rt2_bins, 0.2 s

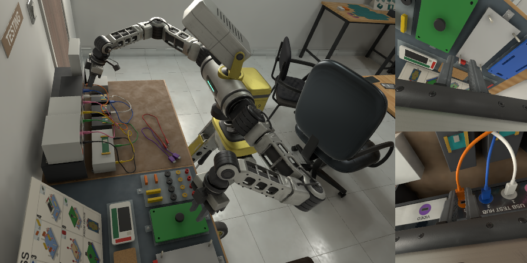R 574 -330 133, 37 -1 -93, 2 100 0, 15. L 294 448 182, 25 7 -97, -26 97 0, 26. Base. Camera 523 797 902, -32 -65 -69, -94 30 15

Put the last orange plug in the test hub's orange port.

0 132 128 128 128 127 128 255 128 128 128 128 128 128 194 128 128 128
